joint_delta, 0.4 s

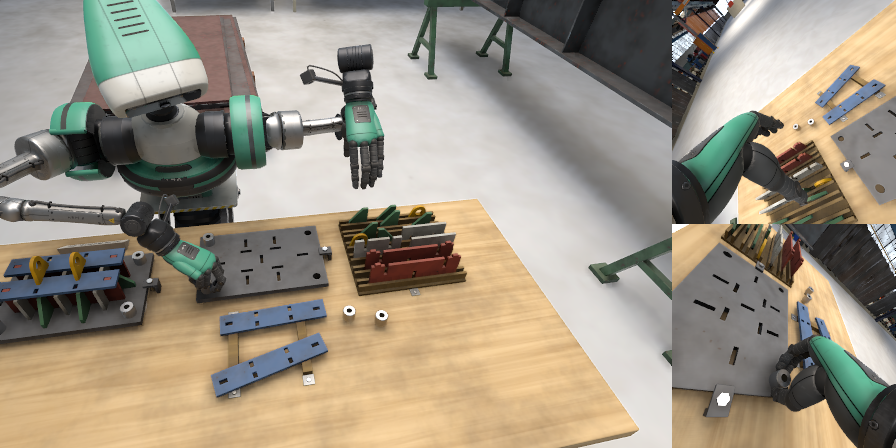R joints 114 32 -101 118 82 -45 21, 412 74 37, 4 0 -100, 33 94 1, 25, tips 15 25 125, 24 65 125, 6 66 126, -10 43 56, -22 42 51. L joints -51 81 116 117 99 -104 19, 343 424 290, 0 0 -100, -100 0 0, 96, tips 15 12 123, 21 -106 124, 4 -106 125, -13 -107 122, -28 -104 102. Torso joints 186. Base. Camera 1045 230 794, -71 17 -68, 19 98 4

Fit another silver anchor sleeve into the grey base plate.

R510499496499510504498517t500493500i500510500m500509500r500498505l500498505 L498497497503500503499500 T502
